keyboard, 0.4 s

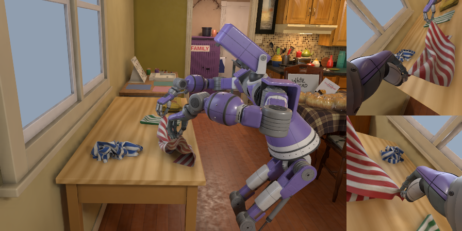R -47 527 1671, -8 100 -5, -85 -9 -52, 0, tips 15 44 122, 22 57 125, 4 56 124, -13 53 122. L 28 459 1163, -8 99 7, 74 11 -66, 0, tips 15 -45 122, 21 -57 125, 4 -52 123, -13 -51 121. Base. Camera 1450, 1 30 95, 100 -2 0

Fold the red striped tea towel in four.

R> d27 r58 w2 k1 e5 j1 L> d5 r39 s11 i1 q2 j1
